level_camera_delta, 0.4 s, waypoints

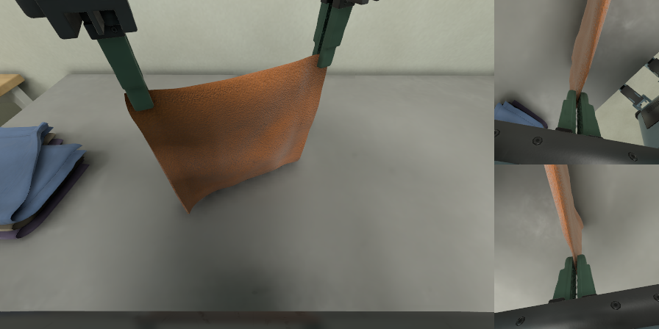R 115 118 304, 3 100 3, -43 -1 90, 4. L -123 117 194, -2 100 -2, 43 -1 -90, 4. Base. Head 0 52. Camera 372, 0 78 62, 100 0 0

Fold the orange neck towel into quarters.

R511485448494528502496 L493485501495528497496 B500500500 E500500
